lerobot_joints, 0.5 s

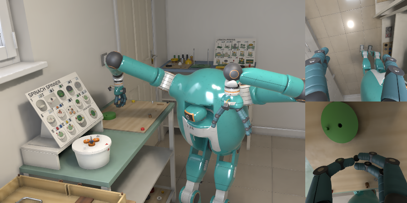R joints 137 62 100 120 70 61 -156, 57 -594 81, -2 -1 -100, -99 -14 2, 2, tips 0 -12 129, 12 12 132, -12 3 128. L joints 109 86 -57 117 -64 105 -28, 390 260 235, 0 0 -100, 0 -100 0, 126, tips 0 75 145, 12 -74 147, -12 -74 147. Torso joints 433. Base. Camera 1535 647 775, -78 -52 -33, -54 84 -5
{"right_j1.pos": 136.8, "right_j2.pos": 62.1, "right_j3.pos": 99.8, "right_j4.pos": 120.4, "right_j5.pos": 69.7, "right_j6.pos": 60.7, "right_j7.pos": -155.6, "right_grip.pos": 2, "right_thumb_x.pos": 0.0, "right_thumb_y.pos": -11.9, "right_thumb_z.pos": 129.4, "right_index_x.pos": 11.5, "right_index_y.pos": 11.9, "right_index_z.pos": 131.7, "right_middle_x.pos": -11.5, "right_middle_y.pos": 2.7, "right_middle_z.pos": 128.4, "left_j1.pos": 109.2, "left_j2.pos": 86.4, "left_j3.pos": -56.6, "left_j4.pos": 117.3, "left_j5.pos": -64.0, "left_j6.pos": 105.5, "left_j7.pos": -28.2, "left_grip.pos": 100, "left_thumb_x.pos": 0.0, "left_thumb_y.pos": 75.1, "left_thumb_z.pos": 145.5, "left_index_x.pos": 11.5, "left_index_y.pos": -74.0, "left_index_z.pos": 146.6, "left_middle_x.pos": -11.5, "left_middle_y.pos": -74.0, "left_middle_z.pos": 146.6, "t1.pos": 432.8, "forward.pos": 0.0, "left.pos": 0.0, "turn_left.pos": 0.0}

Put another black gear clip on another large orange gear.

{"right_j1.pos": 139.1, "right_j2.pos": 40.0, "right_j3.pos": 105.7, "right_j4.pos": 129.6, "right_j5.pos": 69.4, "right_j6.pos": 62.2, "right_j7.pos": -146.3, "right_grip.pos": 0, "right_thumb_x.pos": 0.0, "right_thumb_y.pos": -7.4, "right_thumb_z.pos": 126.9, "right_index_x.pos": 11.5, "right_index_y.pos": 4.6, "right_index_z.pos": 128.2, "right_middle_x.pos": -11.5, "right_middle_y.pos": 3.4, "right_middle_z.pos": 128.5, "left_j1.pos": 109.1, "left_j2.pos": 86.5, "left_j3.pos": -56.6, "left_j4.pos": 117.4, "left_j5.pos": -64.0, "left_j6.pos": 105.4, "left_j7.pos": -28.3, "left_grip.pos": 100, "left_thumb_x.pos": 0.0, "left_thumb_y.pos": 75.1, "left_thumb_z.pos": 145.5, "left_index_x.pos": 11.5, "left_index_y.pos": -74.0, "left_index_z.pos": 146.6, "left_middle_x.pos": -11.5, "left_middle_y.pos": -74.0, "left_middle_z.pos": 146.6, "t1.pos": 432.8, "forward.pos": 0.0, "left.pos": 0.0, "turn_left.pos": 0.0}
